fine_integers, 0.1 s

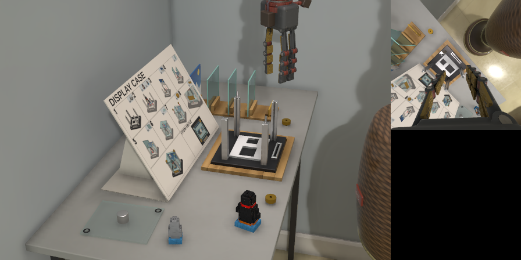R 387 -223 269, -1 -1 -100, -57 82 0, 56. Base. Camera 527 1096 794, 5 -88 -47, -100 -4 -3
38660,-22270,26919,9408,-29813,76,5629,0,0,0

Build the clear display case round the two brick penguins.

42324,-17130,25261,11652,-29184,-75,4379,11,-25,0
